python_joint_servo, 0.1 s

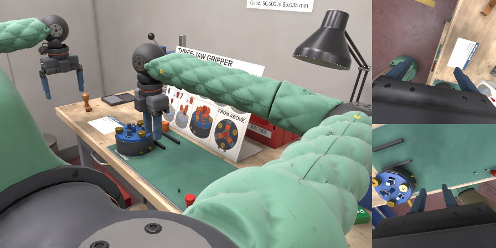R joints 83 6 -81 105 -96 99 114, 586 240 119, 0 0 -100, -28 -96 0, 39. L joints 76 92 -68 116 93 -96 -77, 565 627 169, 1 0 -100, 98 -19 1, 105. Torso joints 665. Camera 11 -320 508, 72 55 -41, 61 -80 0
right.servo_j([1.448, 0.102, -1.419, 1.829, -1.668, 1.729, 1.994])
right.gripper.move(0.039)
left.servo_j([1.328, 1.613, -1.195, 2.020, 1.626, -1.676, -1.346])
left.gripper.move(0.105)
torso.move(0.665)

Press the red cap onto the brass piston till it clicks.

right.servo_j([1.429, 0.188, -1.425, 1.946, -1.667, 1.728, 2.012])
left.servo_j([1.328, 1.615, -1.196, 2.019, 1.627, -1.675, -1.348])
